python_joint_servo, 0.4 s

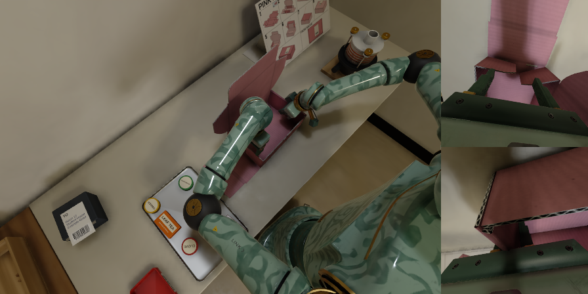R joints 83 47 -97 110 68 -79 89, 533 -208 25, 43 0 -90, -12 99 -6, 18. L joints 81 15 -77 91 112 -121 30, 489 27 87, 0 0 -100, 100 10 0, 81. Torso joints 266. Base. Camera 286 288 827, 32 -22 -92, -62 -79 -3
right.servo_j([1.443, 0.823, -1.685, 1.924, 1.195, -1.387, 1.557])
right.gripper.move(0.018)
left.servo_j([1.407, 0.254, -1.341, 1.587, 1.950, -2.106, 0.517])
left.gripper.move(0.081)
torso.move(0.266)
base.move(0.000, 0.000, 0.000)

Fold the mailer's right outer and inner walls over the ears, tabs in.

right.servo_j([1.422, 0.817, -1.693, 1.905, 1.159, -1.369, 1.564])
right.gripper.move(0.015)
left.servo_j([1.387, 0.253, -1.346, 1.585, 1.922, -2.095, 0.511])
left.gripper.move(0.082)
torso.move(0.264)
